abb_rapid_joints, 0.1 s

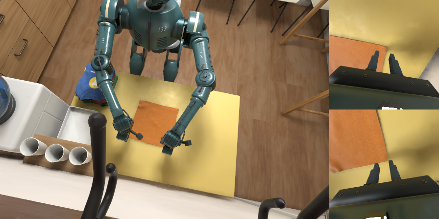R joints 88 -6 -86 31 -95 91 -47, 609 -14 825, 0 0 -100, 99 -10 0, 27. L joints 97 18 -112 45 110 -82 -72, 628 208 821, -1 0 -100, 100 -9 -1, 29. Torso joints 262. Base. Camera 776 159 1796, -33 -1 -94, -19 98 6
T_ROB_R: MoveAbsJ [88.5,-5.8,-85.9,31.2,-94.6,90.9,-47.2], vmax, fine, tool0;
T_ROB_R: g_MoveTo 27.3;
T_ROB_L: MoveAbsJ [97.4,18.3,-112.2,44.5,109.6,-81.7,-72.0], vmax, fine, tool0;
T_ROB_L: g_MoveTo 28.9;
Set_torso [261.8];
Set_base [0.0,0.0,0.0];

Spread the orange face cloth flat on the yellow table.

T_ROB_R: MoveAbsJ [88.5,-5.6,-86.0,31.8,-94.7,90.7,-46.8], vmax, fine, tool0;
T_ROB_L: MoveAbsJ [97.5,18.6,-112.3,45.1,109.4,-81.4,-71.6], vmax, fine, tool0;
Set_base [0.0,-0.1,0.0];
